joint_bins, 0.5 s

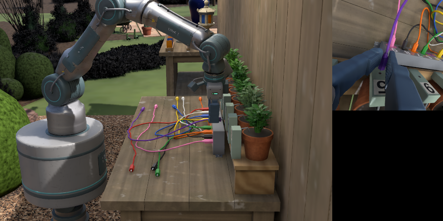R joints 29 36 78 12 72 -30, 585 -257 139, 2 22 -98, 7 97 22, 12. Torso joints 106. Base. Camera 425 -1588 610, 0 95 -31, 100 -1 -3

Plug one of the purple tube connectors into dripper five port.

126 137 114 128 133 131 0 128 128 128 128
